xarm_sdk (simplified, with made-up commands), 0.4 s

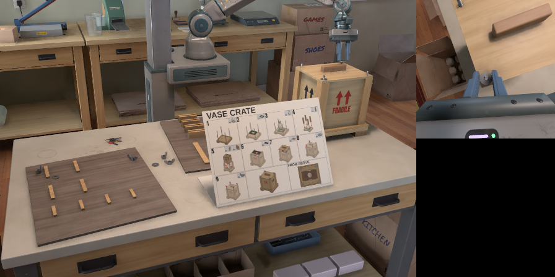R 560 -451 285, -11 -39 -92, -97 26 0, 23. Base. Camera -598 -1981 776, 30 85 -44, 94 -33 1
arm.set_servo_cartesian([560.2, -450.7, 284.6, 179.8, -23.5, -104.9])
arm.set_gripper_position(180)
base.move(0.0, 0.0, 0.0)

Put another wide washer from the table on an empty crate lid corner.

arm.set_servo_cartesian([560.4, -450.8, 280.1, 179.8, -23.5, -104.8])
arm.set_gripper_position(143)
